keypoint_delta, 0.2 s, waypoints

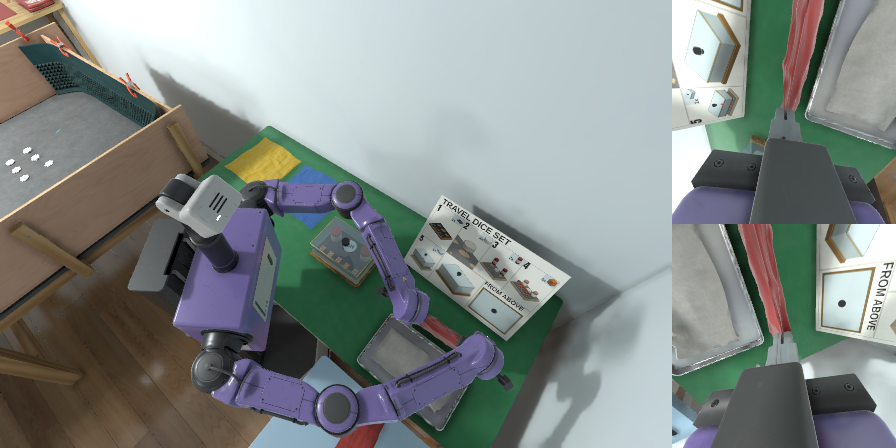R 338 1001 211, 24 93 28, 61 -37 70, 2. L 195 1004 331, 23 93 28, -61 36 -70, 2. Base. Camera 1146, -4 84 54, 100 4 0

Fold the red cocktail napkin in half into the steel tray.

R475537472503500497498504490 L474536471497504493505501498 B500500500
